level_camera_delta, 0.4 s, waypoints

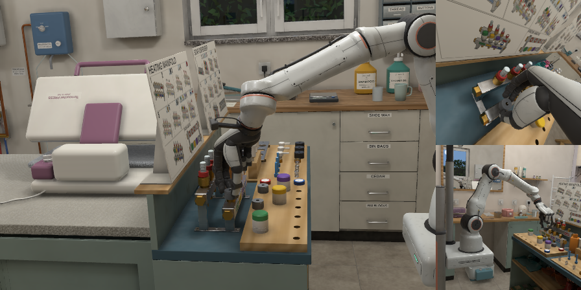R 9 466 1328, -2 100 -5, -40 3 92, 33, tips 21 39 177, 34 94 178, 9 94 178, -14 58 90, -31 57 81. Base. Camera 1435, -1 25 97, 100 5 0

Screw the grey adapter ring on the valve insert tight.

R501498501500457501501t500500500m500499500r500499503l500500503 B500500500
